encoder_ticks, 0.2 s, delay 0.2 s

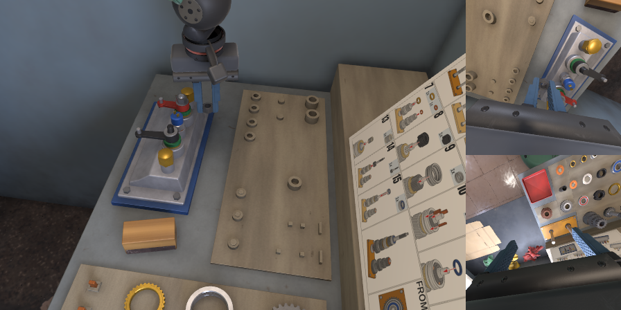R joints 108 43 -88 117 -71 96 -104, 633 -105 400, 0 0 -100, 0 100 0, 110. L joints 5 117 -37 110 108 -53 113, 502 746 140, 1 1 -100, -95 -32 -1, 18. Torso joints 666. Base. Camera 673 251 601, -15 63 -76, 97 26 2
3282,2532,1046,3384,1235,3144,867,110,2103,3381,1631,3304,3281,1447,3333,18,666,0,0,2048

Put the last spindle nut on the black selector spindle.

3282,2531,1046,3383,1235,3144,867,110,2149,3455,1582,3409,3295,1478,3545,0,666,0,0,2048
